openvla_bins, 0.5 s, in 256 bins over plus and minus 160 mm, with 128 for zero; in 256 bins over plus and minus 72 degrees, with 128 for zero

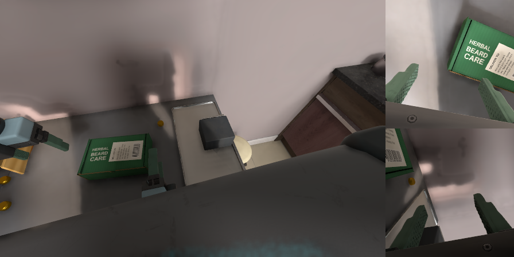R -101 88 397, -21 -76 61, -1 -62 -78, 70. L -400 60 385, -2 45 89, 97 -21 13, 90. Base. Head -14 56. Camera 1354, 0 -57 -82

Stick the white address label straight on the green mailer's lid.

done
